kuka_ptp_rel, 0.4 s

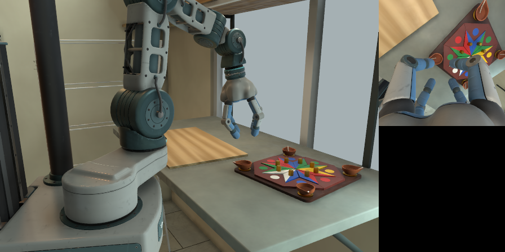R joints -61 21 0 118 15 54 87, 437 311 136, 19 -5 -98, 48 -87 13, 55, tips 0 -37 157, 37 0 157, 0 37 158, -36 0 157. Torso joints 584. Base. Camera 175 -570 368, 10 97 -23, 99 -11 -2

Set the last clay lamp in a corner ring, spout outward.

PTP_REL {A1 0.01, A2 -0.07, A3 -0.09, A4 -0.13, A5 0.12, A6 0.21, A7 -0.06}
GRIP(54.9)
